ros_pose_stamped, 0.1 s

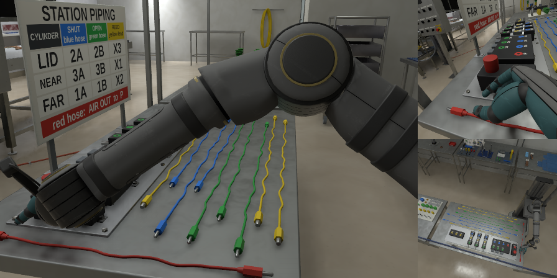R 694 -115 47, 82 0 -58, -3 -100 -5, 11, tips 12 23 104, 13 56 105, 5 37 62. Base. Camera 295 355 357, 18 -93 -31, -98 -20 0
pose: {position: {x: 0.6935, y: -0.1147, z: 0.0471}, orientation: {x: -0.888, y: 0.027, z: -0.459, w: 0.015}}
gripper: {position: 0.0107}
thumb: {thumb_x: 0.0124, thumb_y: 0.0229, thumb_z: 0.1042}
index: {index_x: 0.0126, index_y: 0.0556, index_z: 0.1054}
middle: {middle_x: 0.0052, middle_y: 0.0367, middle_z: 0.0624}
base: {forward: 0.0000, left: 0.0000, turn_left: 0.000}

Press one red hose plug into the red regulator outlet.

pose: {position: {x: 0.6977, y: -0.1148, z: 0.0455}, orientation: {x: -0.888, y: 0.027, z: -0.459, w: 0.015}}
thumb: {thumb_x: 0.0124, thumb_y: 0.0226, thumb_z: 0.1042}
index: {index_x: 0.0122, index_y: 0.0560, index_z: 0.1052}
middle: {middle_x: 0.0052, middle_y: 0.0366, middle_z: 0.0625}
base: {forward: -0.0002, left: 0.0002, turn_left: 0.000}
